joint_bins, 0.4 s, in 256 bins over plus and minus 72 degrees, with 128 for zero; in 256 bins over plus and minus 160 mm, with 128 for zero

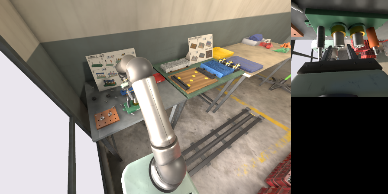R joints -5 40 0 81 -8 103 -10, 487 6 97, -68 -19 -71, 27 -96 0, 48. Torso joints 407. Base. Head -22 46. Camera 7 120 600, 64 -26 -72, -37 -93 0

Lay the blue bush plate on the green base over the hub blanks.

135 128 136 117 125 122 97 180 128 128 128 128 128 128
